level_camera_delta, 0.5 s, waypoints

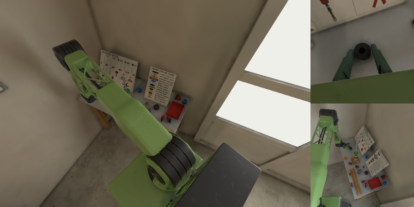R -440 1042 889, 36 67 65, 87 0 -49, 48. Base. Camera 1066, 0 80 60, 100 0 0

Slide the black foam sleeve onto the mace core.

R501507499500500500478 B500500500
